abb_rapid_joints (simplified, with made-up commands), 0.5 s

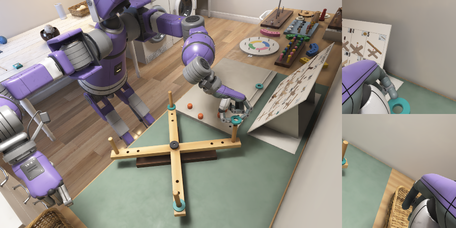R joints 136 92 -90 91 84 -70 8, 471 -545 240, 0 0 -100, 99 -17 0, 29, tips 16 16 107, 16 77 108, 6 44 74, -10 40 66. L joints 122 3 -93 64 48 -80 125, 703 -44 189, 37 -30 -88, -64 -77 0, 19, tips 17 -22 107, 18 -68 108, 6 -44 67, -10 -41 60. Torso joints 386. Base. Camera 876 -542 736, -49 52 -70, 79 61 -10
T_ROB_R: MoveAbsJ [136.5,92.3,-90.2,90.9,84.3,-70.0,8.2], v10, fine, tool0;
T_ROB_R: g_MoveTo 29.1;
T_ROB_R: Set_thumb [16.0,16.4,107.0];
T_ROB_R: Set_index [16.3,77.4,107.9];
T_ROB_R: Set_middle [6.2,43.7,74.2];
T_ROB_R: Set_ring [-9.9,40.2,65.9];
T_ROB_L: MoveAbsJ [122.0,3.0,-93.3,63.5,48.4,-80.4,124.8], v10, fine, tool0;
T_ROB_L: g_MoveTo 18.6;
T_ROB_L: Set_thumb [16.7,-22.5,106.8];
T_ROB_L: Set_index [17.5,-68.3,107.9];
T_ROB_L: Set_middle [6.2,-43.8,67.1];
T_ROB_L: Set_ring [-10.1,-41.4,60.2];
Set_torso [386.4];
Set_base [0.0,0.0,0.0];

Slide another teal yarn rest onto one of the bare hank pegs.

T_ROB_R: g_MoveTo 29.3;
T_ROB_R: Set_index [16.2,77.5,107.9];
T_ROB_R: Set_middle [6.2,43.7,74.6];
T_ROB_R: Set_ring [-10.0,40.1,65.2];
T_ROB_L: MoveAbsJ [119.3,1.9,-94.1,61.6,46.1,-78.4,125.8], v60, fine, tool0;
T_ROB_L: g_MoveTo 15.4;
T_ROB_L: Set_thumb [16.0,-23.9,105.9];
T_ROB_L: Set_index [17.5,-63.5,105.9];
T_ROB_L: Set_middle [6.2,-43.8,67.2];
T_ROB_L: Set_ring [-10.0,-41.3,60.3];
Set_base [0.0,0.1,0.0];
